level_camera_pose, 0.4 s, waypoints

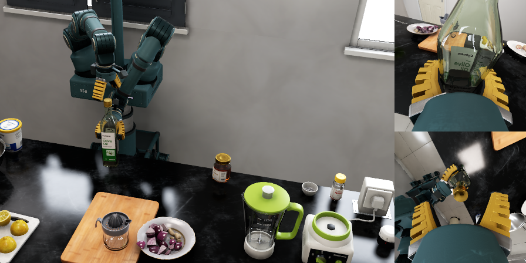R -285 926 1632, 1 100 -1, -44 0 -90, 81. L -285 1112 1630, -4 24 -97, -100 0 4, 59. Camera 1245, 3 55 83, 100 -5 0
R429731658501600499456500410081 L429778658496524403400500504059

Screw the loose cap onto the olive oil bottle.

R431714665519596481486484402080 L430775656496524403400500505049
